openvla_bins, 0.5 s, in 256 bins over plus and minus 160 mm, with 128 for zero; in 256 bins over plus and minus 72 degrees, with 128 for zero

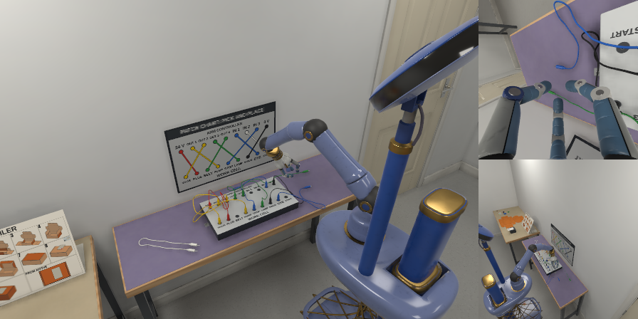R 287 63 1642, 61 54 58, -78 27 57, 27, tips 0 -21 146, 19 11 147, -19 11 146. Base. Camera 1157, -6 -82 -57

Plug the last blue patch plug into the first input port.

153 157 168 100 114 89 50 128 128 128 128 128 128 128 128 128 128 128 128
